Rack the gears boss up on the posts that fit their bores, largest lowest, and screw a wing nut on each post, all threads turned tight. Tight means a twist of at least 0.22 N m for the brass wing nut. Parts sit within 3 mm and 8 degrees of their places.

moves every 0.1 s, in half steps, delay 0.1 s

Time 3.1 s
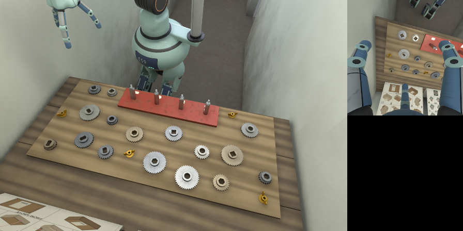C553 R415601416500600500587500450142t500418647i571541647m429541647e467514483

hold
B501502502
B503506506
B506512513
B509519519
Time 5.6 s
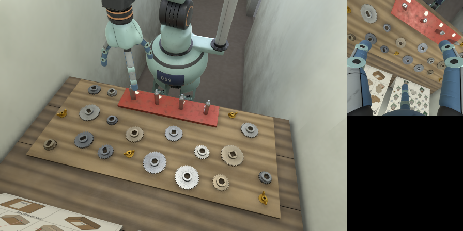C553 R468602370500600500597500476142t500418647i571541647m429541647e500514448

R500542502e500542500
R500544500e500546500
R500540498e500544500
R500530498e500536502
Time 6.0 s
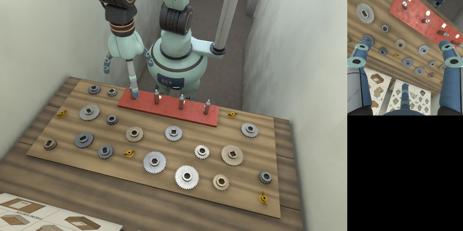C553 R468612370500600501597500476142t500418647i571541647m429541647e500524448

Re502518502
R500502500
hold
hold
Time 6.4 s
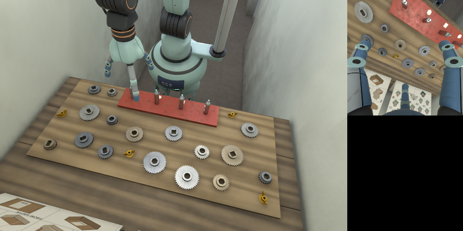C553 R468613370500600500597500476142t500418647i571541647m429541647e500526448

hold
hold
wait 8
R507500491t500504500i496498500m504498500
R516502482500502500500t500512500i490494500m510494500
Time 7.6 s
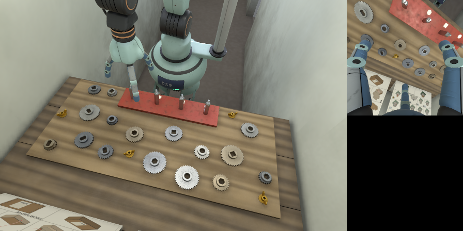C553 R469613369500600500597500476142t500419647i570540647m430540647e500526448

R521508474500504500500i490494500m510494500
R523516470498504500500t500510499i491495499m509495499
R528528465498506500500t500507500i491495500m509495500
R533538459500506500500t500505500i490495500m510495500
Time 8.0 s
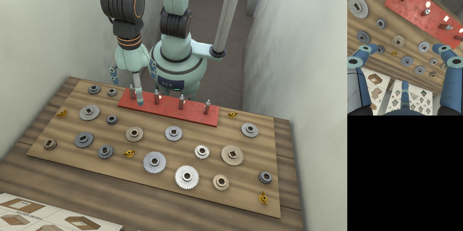C553 R474617363500600500596500473117t500433647i557533647m443533647e499527443

R537546454500508500500t500505500i490494500m510494500
R540548450498508500500t500506500i490494500m510494500
R542548450498508500500t500508500i490494500m510494500
R539548452500510500500t500508500i490494500m510494500
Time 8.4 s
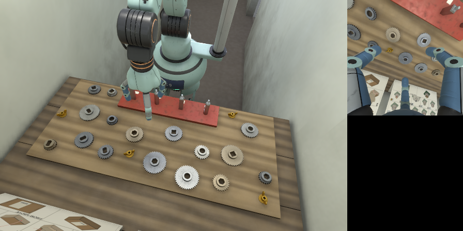C553 R484628351500600500594501467090t500442647i544525647m456525647e498531433

R540548450500510500500t500508500i490494496m510494496
R540548450498510498500t500508500i490494492m510494492
R539548452498510498500t500509500i489494487m511494487
R541550452498510500500t500510498i491495489m509495489
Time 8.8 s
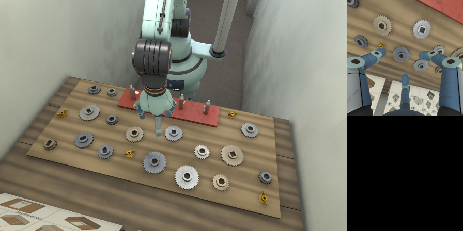C553 R492639341500600501591500459062t500452647i530517637m470517637e499536421

R542550450498510500500t500512493i496498494m504498494
R542550450500512500500t500512489i498499498m502499498
R540548450500510500500t500511490i500500499m500500499
R540548450498510500500t500511497i491495496m509495496
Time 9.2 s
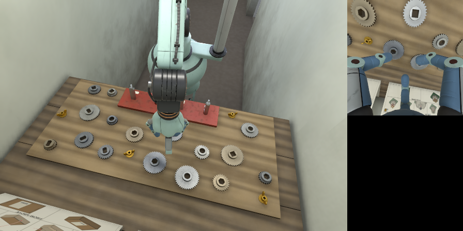C553 R500648331500600501588501453049t500466637i527516633m473516633e501544409

R540548450498510500500t500498504i500500499m501500500
R539548452498508500500t500499500i501501501m499501501
R539548454498506498500t500502496i499499500m501499500
R535546456498506498500t500502495i502501501m498501501
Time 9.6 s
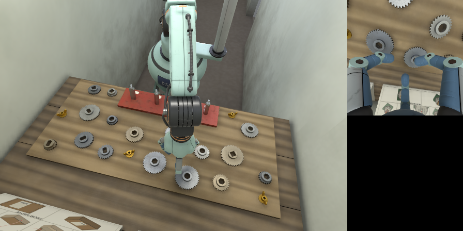C553 R509659321500600500585500448044t500468636i525515632m475515632e505554398

R530542463500506500500m498501500
R523536470500504500500t500499498
R517530478498502500500
R512524485498502500500
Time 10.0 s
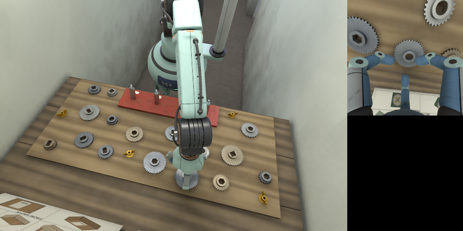C553 R514667314500600501583500445046t500469633i526515632m473516633e507563391

R507514493
R502506498
hold
hold
hold
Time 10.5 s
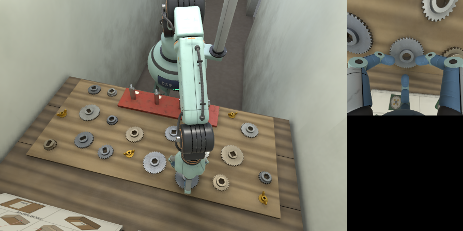C553 R515669313500600500583500444046t500469633i527515633m473516633e508564390

R504520504
R505540509t500504500i496498500m504497500
R505544507
R502534502t500503500i496497500m504497500
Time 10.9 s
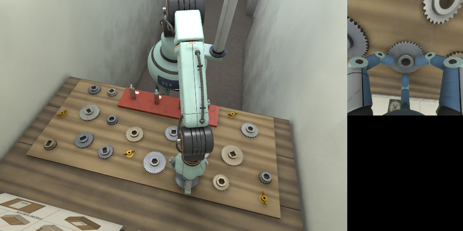C553 R516675314500600500583500444040t500472633i524514633m475514633e508566389

R500518500t500505500i496497500m504498500
Rt500505500i496497500m504498500
R500500500i496498500m504498500
Rt500498500i500501500m504498500
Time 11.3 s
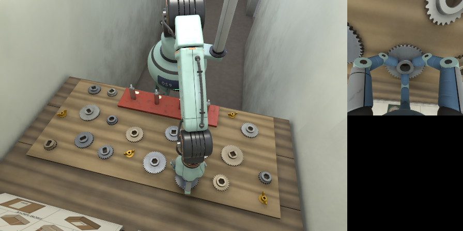C553 R516678314500600500583500444033t500475633i521512633m480512633e508567388

Rt500504497i492496495m508496495
Rt500510494i485491490m514492490
Rt500511494i484491490m514492490
Ri486492491
Rm513493492
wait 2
R498498500
hold
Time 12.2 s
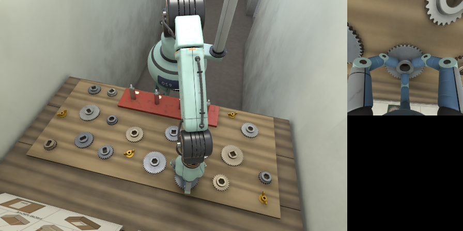C553 R516678314500600500583500444029t500477632i520511632m481511632e508567388

hold
hold
R503476508
R508452523
R520442559i486490490m514492491
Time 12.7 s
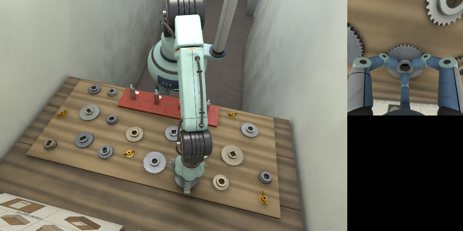C553 R516673316500600500583500444029t500477632i520511632m481511632e508563391

R530442590
R536442611t500512493i484489488m516491489
R537446617t500513492i482488487m517490488
R539448621t500514492i481488486m518490487
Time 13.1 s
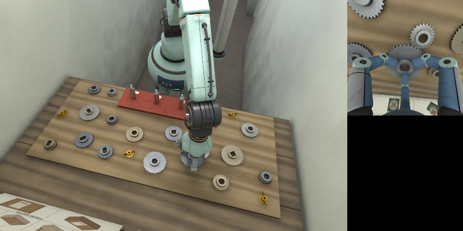C553 R524662338500600499583500444029t500477632i520511632m481511631e510545407

R537448619
R537448619
R539452621
R539466619
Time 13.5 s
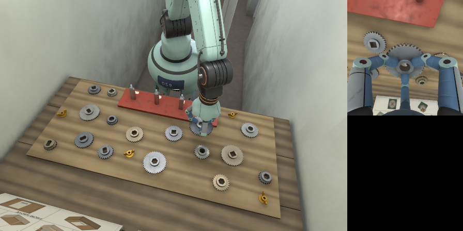C553 R532651363500600499583500444029t500477632i520511632m481511631e509532428

R538480615
R529496588
R520508559
R511508529
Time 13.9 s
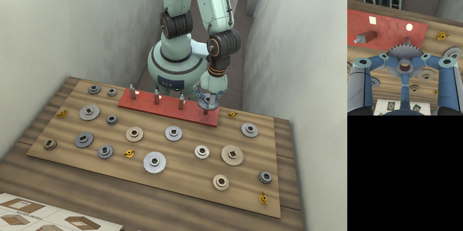C553 R539649383499600499583500444029t500477632i520511632m481511631e506528440

hold
hold
hold
hold
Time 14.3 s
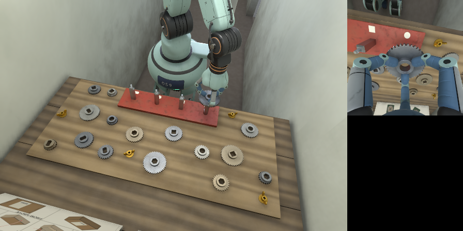C553 R539650384500600500583500444029t500477632i520511632m481511631e506528440

R500512502
R500524504
R502530504
R502530502
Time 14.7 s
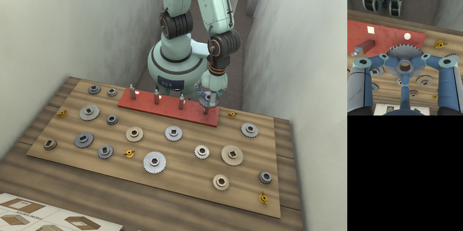C553 R539654384500600500583500444029t500477632i520511632m481511631e508529437

R500532500
R500538500t500514491m517489487
R500552500
R500560500
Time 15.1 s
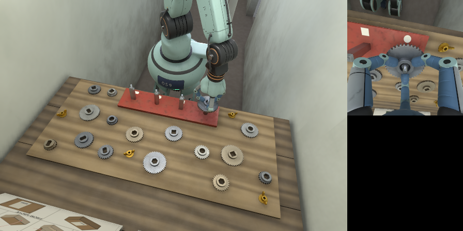C553 R539664384500600500583500444029t500477632i520511632m481511631e511532430

R500556500
R500546500500500498500
R500524502
R500506500
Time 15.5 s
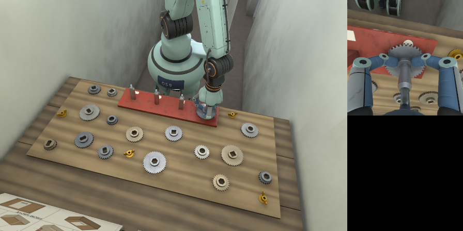C553 R539674384500600501583500444029t500477632i520511632m481511631e514536423

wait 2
R500500500t500507496i490493494m509494494
Rt500500499i499500500m501500500
R500498500t500498500i502501500m498501500
R500492500t500496500i503502500m497502500
R500472502t500493501i506504500m493504500
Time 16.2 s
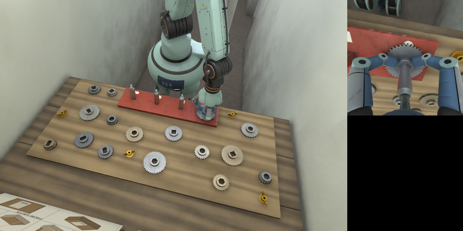C553 R539674384500600500583500444033t500475632i522512632m480512632e514535423

R500448500m493504500
R500418498t500497501m495503501
R503396492i501501500
R508404483
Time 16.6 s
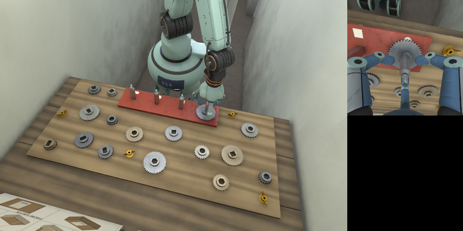C553 R540657384501600500583500444046t500469633i527515632m473515632e509530435

R514426467
R527462437
R538498410
R546526392
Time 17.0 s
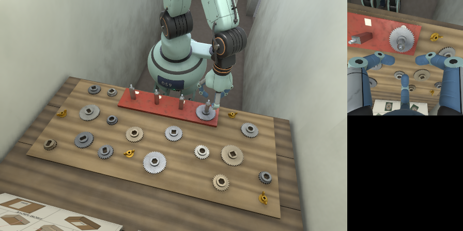C553 R544647374500600500583500444046t500469633i527515632m473515633e511531432

R548542389
R549548387
R546550388
R541554404
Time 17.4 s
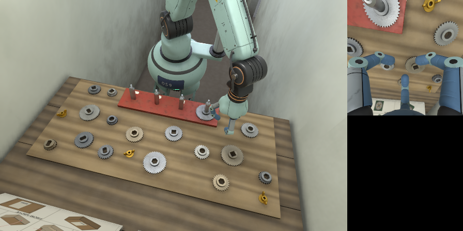C553 R555657347500600501583501444046t500469633i527515632m473515633e521544411

R533558421
R522556450
R510550479
R503532494
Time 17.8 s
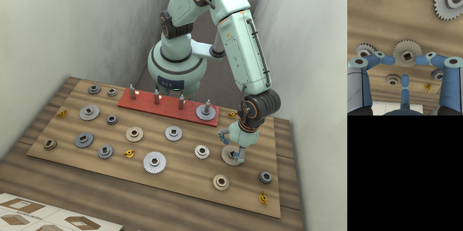C553 R560669336500600501583500444046t500469633i527515632m473515633e527556400

hold
hold
hold
R502516500
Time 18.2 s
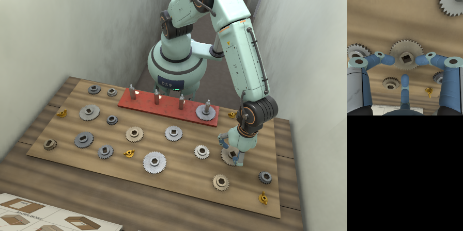C553 R560670336500600500583500444046t500469633i527515632m473515633e527556400

R504532502t500503500i496498500m505498500
R504538502
R502532500t500504500i496498500m504497500
R500518500t500506500i496498500m504497500
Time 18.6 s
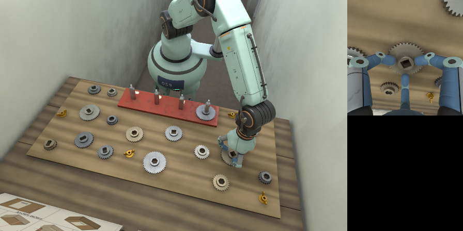C553 R560676336500600501583500444039t500472633i524514632m477514633e528559397

Ri496498500m504497500
Rt500504500i496498500m504498500
Rt500503500i501500500m501500500
Rt500501498i496498497m505498497
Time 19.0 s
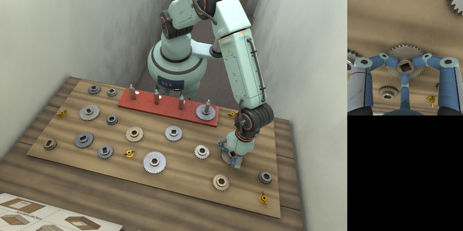C553 R560678336500600500583500444032t500477633i522513633m480512633e528560397

Rt500507495i487493492m513493492
Rt500512492i480489486m519489486
Rt500514492i479488486m520488485
R498494500t500513492i480489486
R493476505498502502500
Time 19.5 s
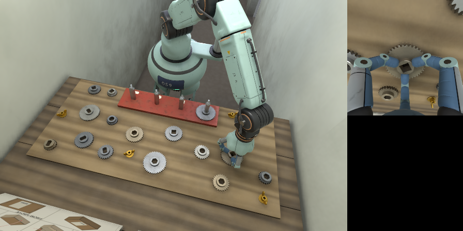C553 R560678336500600500583500444029t500478632i520511632m481510632e528560397

R484454518498504500500m520490486
R463442546500510500500
R438436572500518500500
R424438586500524500500
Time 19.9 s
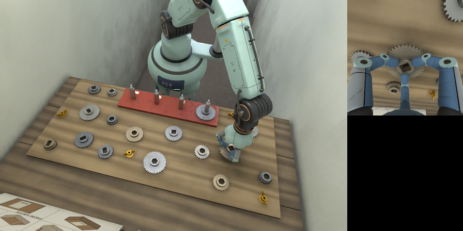C553 R553667345500600499579499438029t500478632i520511632m481510632e522548407

R420440590502530500500
R419442592502532500500
R419444592502532500500
R417450594502534500500
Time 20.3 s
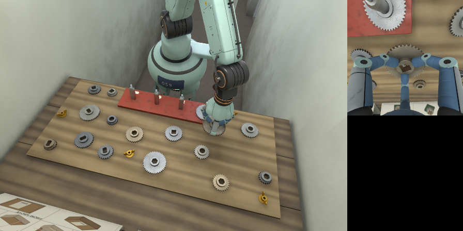C553 R538656362500600499565499424029t500478632i520511632m481510632e510533427

R417460596502534500500
R417476597502532500500
R421492592502526502500
R438504570502518502500
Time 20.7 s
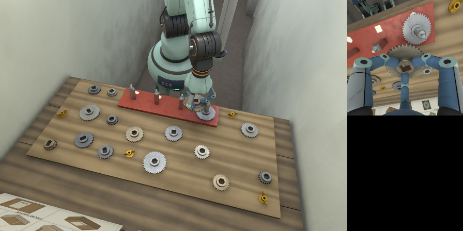C553 R520649382501600499545499411029t500478632i520511632m481510632e502526448

R457510548502512500500
R479508524
R493502507502502502500
hold
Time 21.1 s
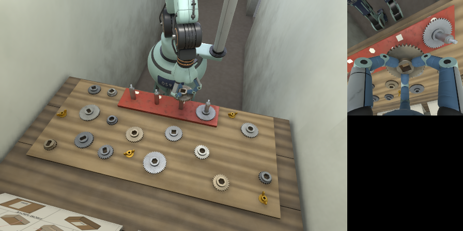C553 R512650391501600499539499408029t500478632i520511632m481510632e501525453

hold
R500510500
R498522500
R498528500
